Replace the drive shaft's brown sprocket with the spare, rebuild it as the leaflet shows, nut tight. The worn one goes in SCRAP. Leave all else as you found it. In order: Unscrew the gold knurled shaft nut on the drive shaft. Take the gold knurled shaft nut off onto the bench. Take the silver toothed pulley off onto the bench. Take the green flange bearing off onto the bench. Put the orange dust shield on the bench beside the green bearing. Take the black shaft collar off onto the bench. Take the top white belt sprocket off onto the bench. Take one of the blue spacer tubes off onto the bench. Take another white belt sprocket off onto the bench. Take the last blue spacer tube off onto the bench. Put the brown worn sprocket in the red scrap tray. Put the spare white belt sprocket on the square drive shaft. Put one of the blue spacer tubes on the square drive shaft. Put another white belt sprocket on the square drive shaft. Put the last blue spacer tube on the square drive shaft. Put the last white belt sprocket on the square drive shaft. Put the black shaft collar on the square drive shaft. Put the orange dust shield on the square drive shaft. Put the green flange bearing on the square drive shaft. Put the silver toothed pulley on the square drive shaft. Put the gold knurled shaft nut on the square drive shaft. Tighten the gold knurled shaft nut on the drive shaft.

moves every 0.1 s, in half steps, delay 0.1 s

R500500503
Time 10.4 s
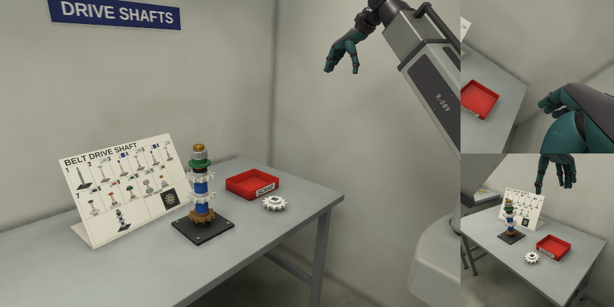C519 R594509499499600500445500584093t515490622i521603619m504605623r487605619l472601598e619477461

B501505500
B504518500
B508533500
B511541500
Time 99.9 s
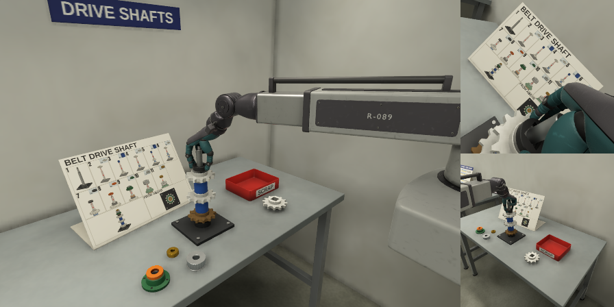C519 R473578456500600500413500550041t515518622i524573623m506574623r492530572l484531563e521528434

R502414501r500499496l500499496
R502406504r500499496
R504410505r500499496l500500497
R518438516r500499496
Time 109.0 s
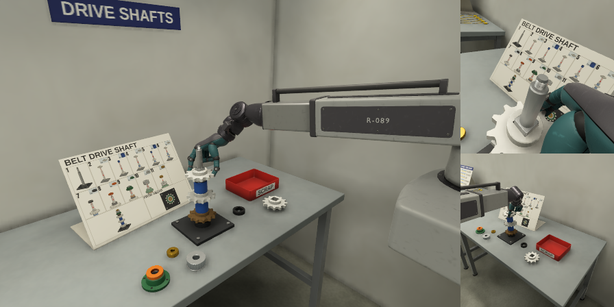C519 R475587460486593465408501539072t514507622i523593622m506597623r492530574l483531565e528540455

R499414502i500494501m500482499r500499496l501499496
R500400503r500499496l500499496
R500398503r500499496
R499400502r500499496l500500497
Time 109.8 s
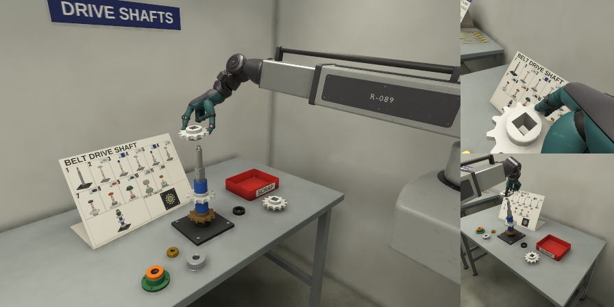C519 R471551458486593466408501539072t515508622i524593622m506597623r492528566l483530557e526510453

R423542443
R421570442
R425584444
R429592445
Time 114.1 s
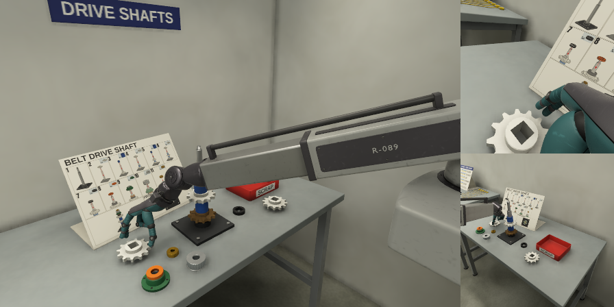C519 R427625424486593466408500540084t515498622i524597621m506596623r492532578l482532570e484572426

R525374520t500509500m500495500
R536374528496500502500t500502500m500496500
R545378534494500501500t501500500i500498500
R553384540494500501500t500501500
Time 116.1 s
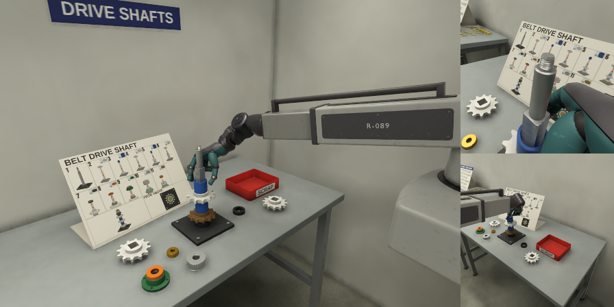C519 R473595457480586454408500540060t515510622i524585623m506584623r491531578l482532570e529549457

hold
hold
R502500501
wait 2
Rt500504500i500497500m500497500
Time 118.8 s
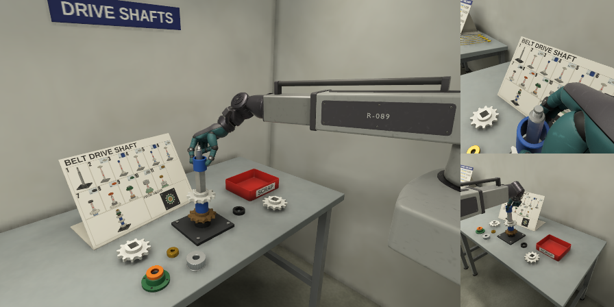C519 R473575457480587455408500540037t515519622i524571623m507571623r492528569l483530559e529534456

R502404504
R503412507r500500497l500501499
R506436519
R516474543
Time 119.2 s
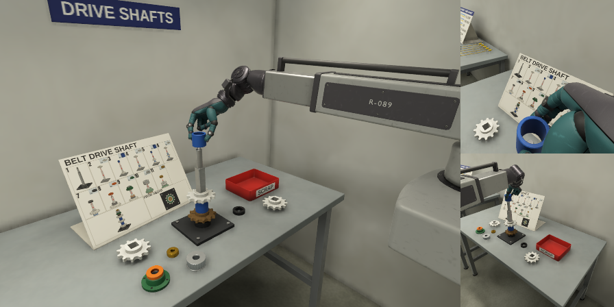C519 R474555458480587455408500540037t515518622i524571623m507571623r492528566l483530557e529517456

R526514567r500501498
R534552583
R535578586
R533594582
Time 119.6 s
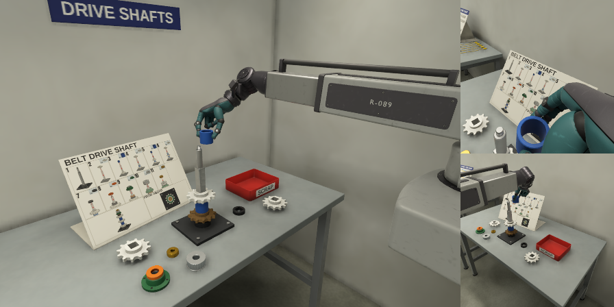C519 R479561472480587454408500539037t515518622i524571623m507571623r492529565l483531557e533519468

R530602575
R529608567
R524614559
R521618549
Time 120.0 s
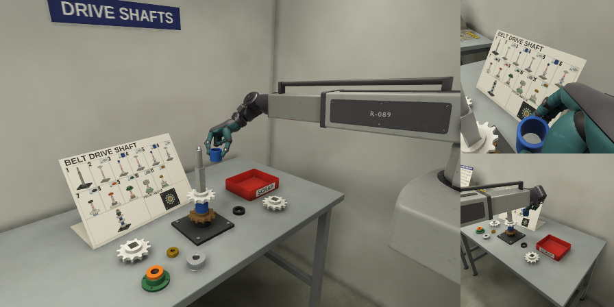C519 R485583487480586454408500539037t515518622i524571623m507571623r492529565l483531557e537537482

R517620542
R513622534
R511620525
R508612516
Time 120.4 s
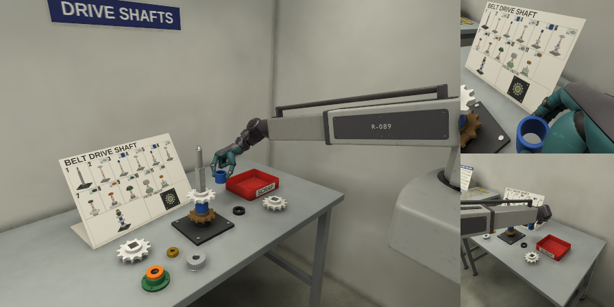C519 R488609495480586454408500539037t515518622i524571623m507571623r492529565l483531557e540559491

R504594508
R502568504
R502546501
R502534501
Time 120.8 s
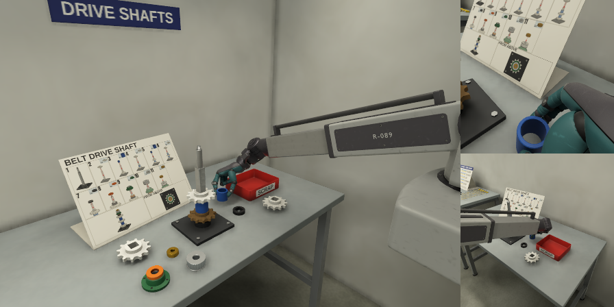C519 R489628497480586454408500540037t515518622i524571623m507571623r492529565l483531557e540577493

R502524501
hold
hold
Rt502520495i499490498m499491497
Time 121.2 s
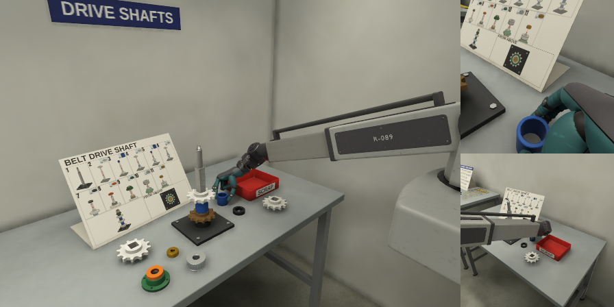C519 R489632497480587454408500540037t516519622i524571623m507571623r492529565l483531557e540582493

Rt501508499i500496499m500496499
Rt500499500i500501500m500501500r500500501
Rr500500501
Ri500501500m500501500r500500499
Rt500499500i500501500m500501500r500500499
Rt500498500i500503500m500503500
Rt500494500i500507500m500507500r500500503l500500502
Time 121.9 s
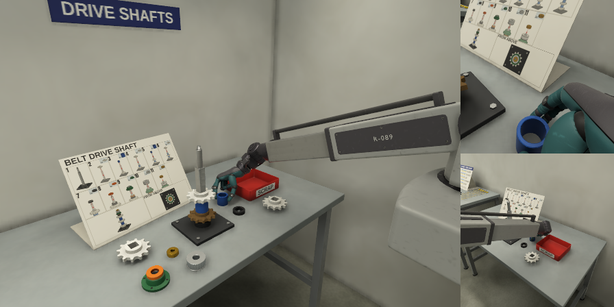C519 R489632497480587454408500540042t516516622i524573623m507573623r492529565l483531557e540582493

Rt499492500i500511500m500510500l500499506
Rt499494500i500510500m500509500r499502509l499501507
Rt499498500l500500507
Rt500501500r499501506l500501507
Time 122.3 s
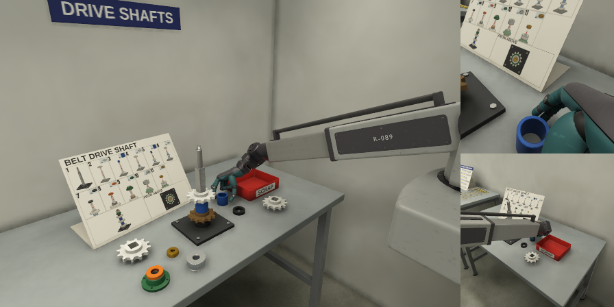C519 R489632497480587454408500540060t515509622i524584623m507584623r492530571l482531563e540582493

Rr500501505l500501506
Rr500501503l500501502
Rl500501502
Rl500501502
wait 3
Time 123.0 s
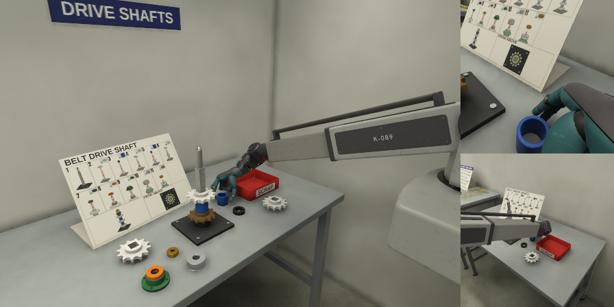C519 R489632497480587454408500540060t515510622i524585623m507585623r491532578l482532570e540582493

Rl500500501
R500500500
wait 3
R500478500t500496500i500503500m500504500
R500452500t500493500i500506499m500507500
R495432489t500490500i500509499m500510500
R490422473501500498500t500489500i500510498m500511500
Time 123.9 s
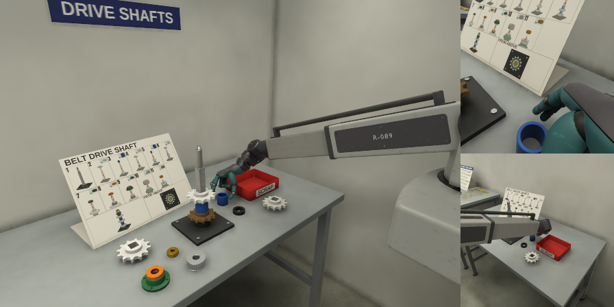C519 R489627497480587454408500540066t515507622i524588623m507588623r492532578l482532570e540577493

R479418446505500496500t500489500i500510497m500511500
R469418419508500496500t500490500i500509497m500510500
R462420405510500497500
R460426401510498497500
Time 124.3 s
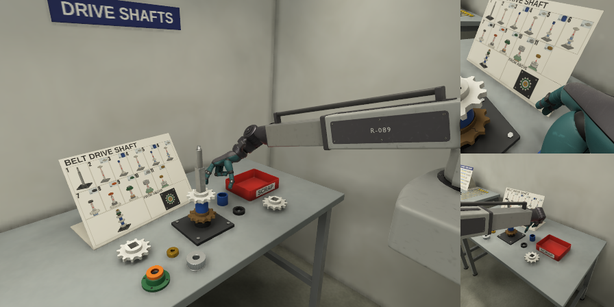C519 R485610486482589458408501540092t515494622i524600620m507601623r492532578l482532570e536561481

R462436405510500497500
R466450412508500496500
R476486437
R485520462503498500500
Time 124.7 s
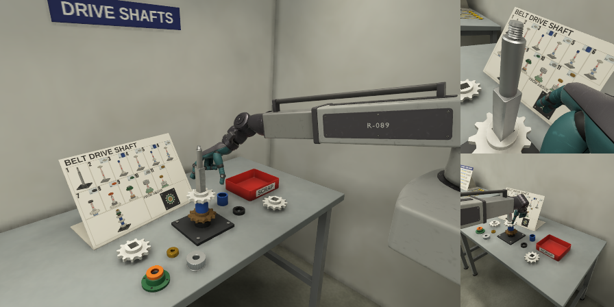C519 R476596463485593465408500540093t515490622i524603619m507604623r492532578l482532570e529547457

R493542485
R500544497
R500540503
R502530504
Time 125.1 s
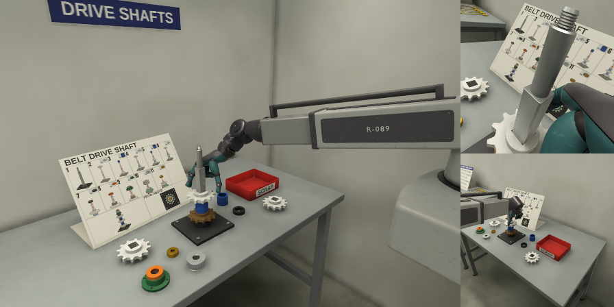C519 R475604460486593466408500539093t515490622i524603619m507604623r491532578l482532570e528555455

R503518502
R502506501
hold
hold
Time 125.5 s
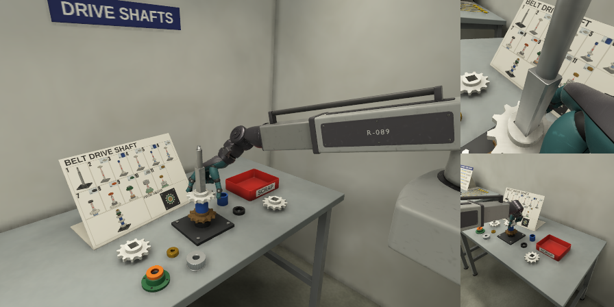C519 R475607460485593466408500539093t515490622i524603619m507604623r492532578l482532570e528557455

Rt500502500i500499501m499499500
Rt500505500i500496501m499495500
Rm500495500
Rt500504500m500495500
Rt500504500m500495500
Rt500504500i500499501m500495500
Rt500504500i500496502m500495500
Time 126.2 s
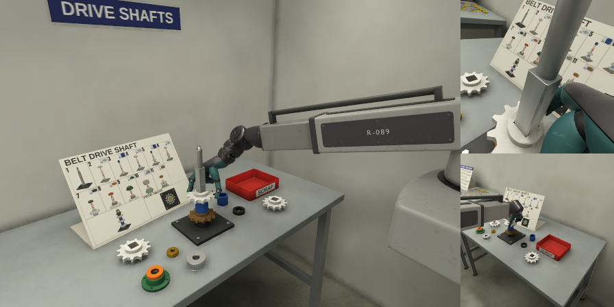C519 R475607460485593466408500539088t515496622i524599620m506599623r492532578l482532570e528557455

Rt500504500i499500500m500501500
Rt500504500i500498500m500501500
Rt500504500i500496501
Rt500504500i500497501
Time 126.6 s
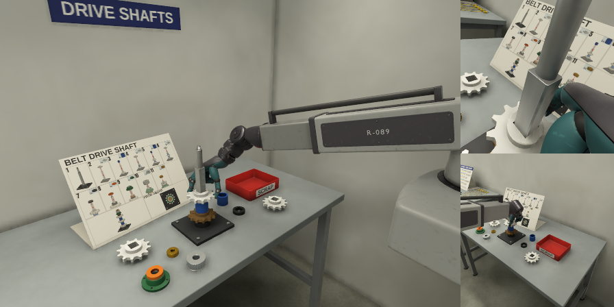C519 R475607460485593466408500539082t515501622i524598621m506598623r492532578l482532570e528557455

Rt500504500
Ri500497501
Rt500503500i500496501
Ri500495501
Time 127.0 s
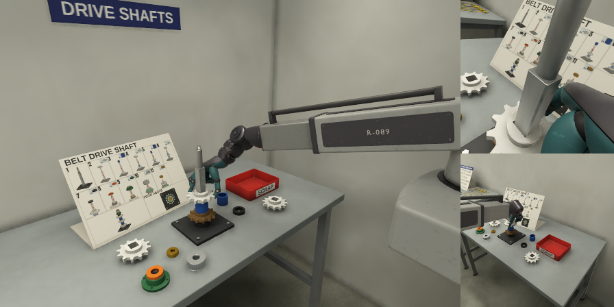C519 R475607460485593466408500539076t514504622i524593622m506598623r492532578l482532570e528557455

Rt501498500i500495501
Rt501501500i500498500m500498500
Rt501511500i500494501m500493500r500499497l501500498
Rt501520499i499490501m500489500r500499496l501499496
Rt501523498i499488501m500488500r500499496l502499496
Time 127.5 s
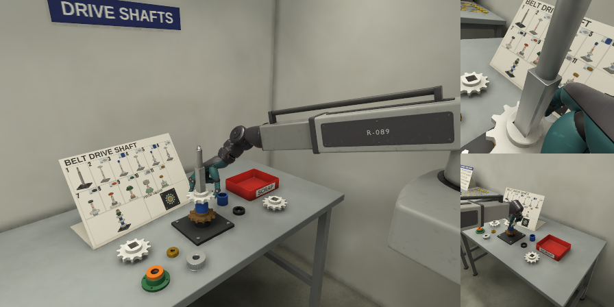C519 R475607460485593466408500539074t515505622i524592622m506597623r492531577l482532569e528557455

R502498501t502523497i499486501m500486500r500499496l502499496
R502484501t502523497r500499496l502500496
R500464503r500499496l501499496
R500436503r500499496l501499496
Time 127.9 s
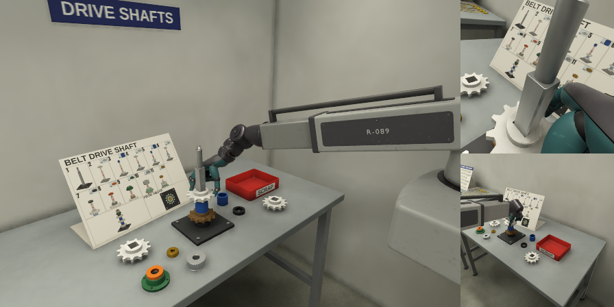C519 R475605460485593466408500539072t514506622i523590623m506596623r492530572l484531563e528556455

R502414501r500499496l500499496
R502400501
R500398503r500499496
R500398503r500500496l500501499
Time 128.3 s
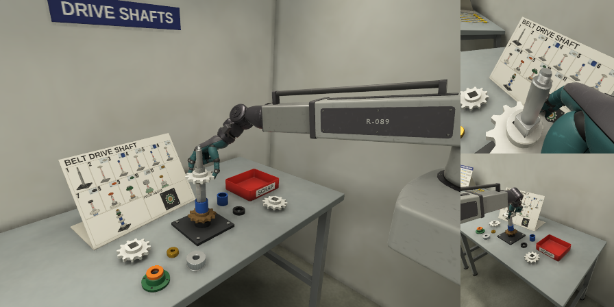C519 R475587460486593466408500539071t515506622i523590623m506595623r492529569l483530559e528542454

R502400501
R502400501r500500496l500501499
R502402504
R511414508500502500500
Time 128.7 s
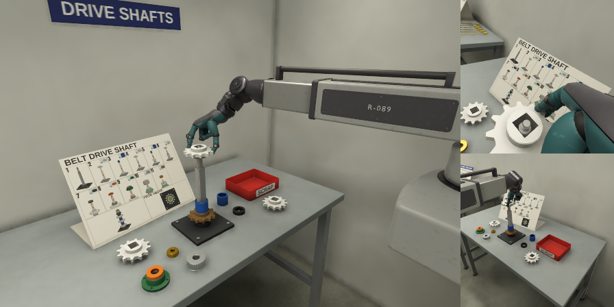C519 R475563460486593466408500539071t515506622i524590623m506595623r492529565l483531557e528519454

R524432515499504502500
R555464529497508500500
R585496546498512499500
R604522554500514500500
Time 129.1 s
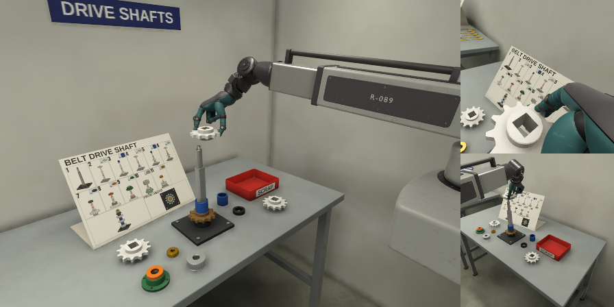C519 R483554465484593466410500543071t515506622i524590623m506595623r492528564l483531557e534512456

R610540556500516500500
R612550557500516500500
R610554559500516500500
R609558558498514499500
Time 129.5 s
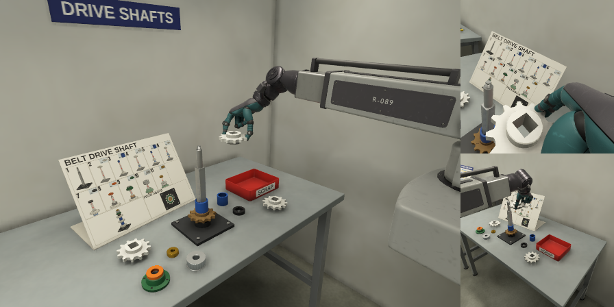C519 R506562476479593469416499554071t515506622i524590623m506595623r492528564l483531557e554518460

R607562556500514497500
R605566555501516498500
R604568554501516498500
R602568553501514498500
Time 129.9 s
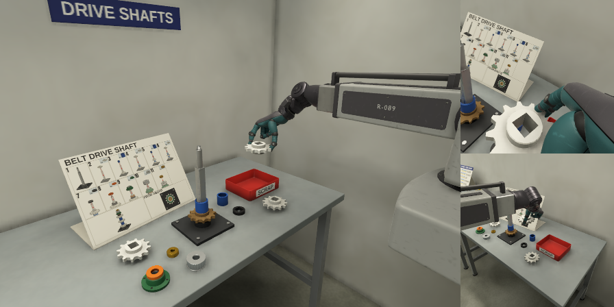C519 R529576488476592471422500563071t515506622i524590623m506595623r492528564l483531557e574529466

R601572552501514498500
R599576551500514497500
R597578549500514497500
R595580550501514498500
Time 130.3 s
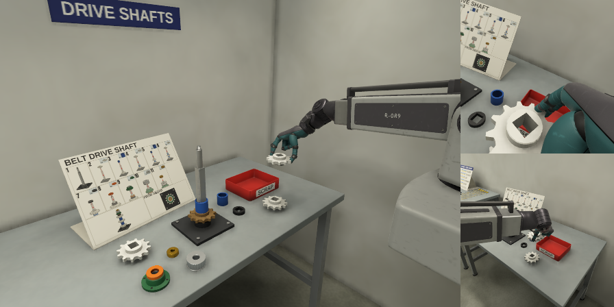C519 R550591499473592473429500571071t515506622i524590623m506595623r492528564l483531557e591541471

R591584548501514498500
R588590545500512497500
R580594542500512497500
R568598536501510498500
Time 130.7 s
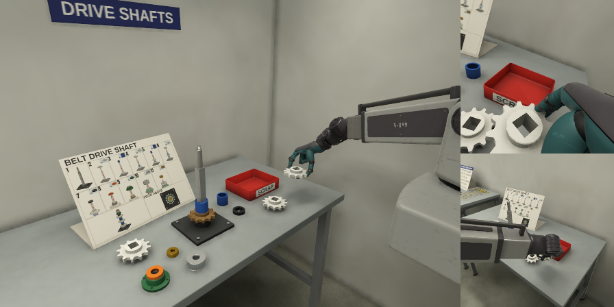C519 R569610509471592476436500577071t515506622i524590623m506595623r492528564l483531557e607556477

R552594527501508498500
R530576516
R511554508
R502540501
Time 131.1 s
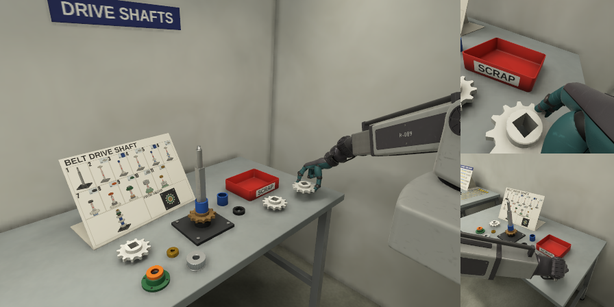C519 R579629514470593477440500580071t515506622i524590623m506595623r492528564l483531557e616575482

R500530500
R499516502
hold
Rt501524497
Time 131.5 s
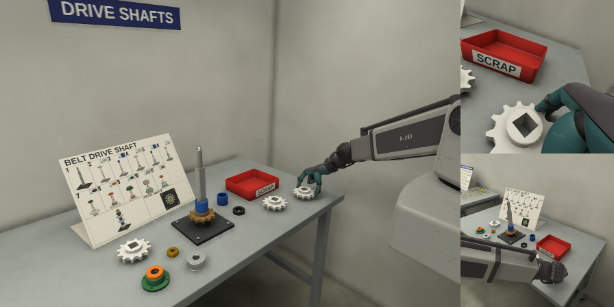C519 R579633514470593478440500580071t515506622i524590623m506595623r492528564l483531557e616578482

hold
hold
hold
R497502500
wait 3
Rt500512500i500494501m500493500r500500499
Rt499500500i499500500m500501500r500499500
Rt500499500i500501500r499500500
Rr500501500
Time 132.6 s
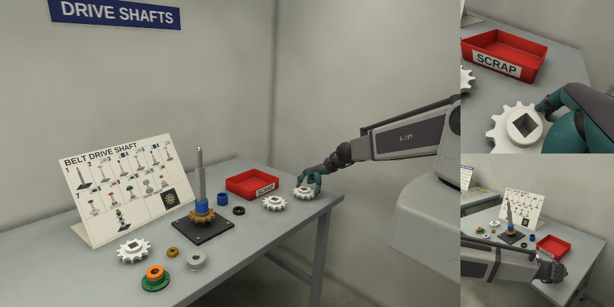C519 R579633514470593478440500580074t514505622i523591622m506597623r492528565l483531557e615578482

Rt500499500i500501500m500501500r500501500
hold
Rt500495500i500505499m500505500
Rt501490500i500510497m500508500r500500505l499501504
Rt501488500i500512496r500499506l500500508
Rt501491500i500508497r499501509l500501510
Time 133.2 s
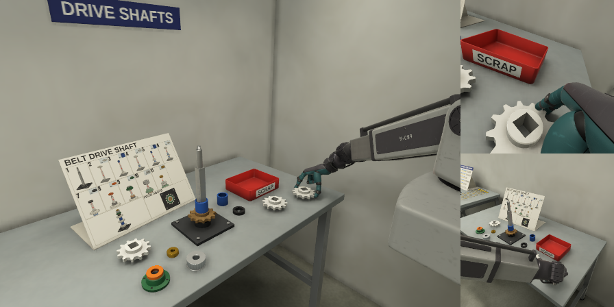C519 R578634514470593478440500580089t515497622i524599621m506603623r492529567l482531559e615578482

Ri500503499m500501500r499502508l500501507
Rr499501503
Rr500501502l500501502
Ri500499500r500501502l500500502
